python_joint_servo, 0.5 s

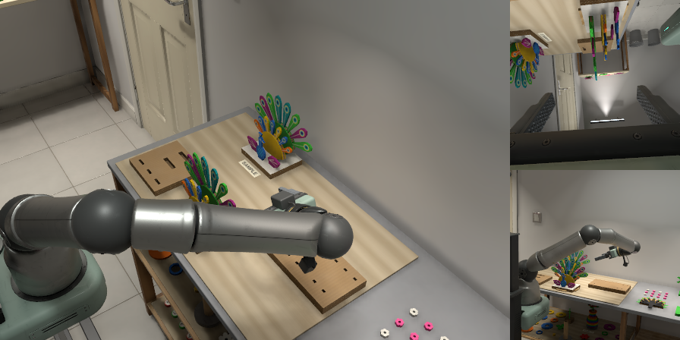R joints 79 53 54 78 17 100 -116, 444 -257 241, 1 91 -41, -100 1 0, 110. Torso joints 463. Camera 12 -855 971, 43 62 -65, 82 -58 0
arm.servo_j([1.385, 0.924, 0.948, 1.361, 0.289, 1.754, -2.033])
arm.gripper.move(0.110)
torso.move(0.463)

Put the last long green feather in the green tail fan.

finish()
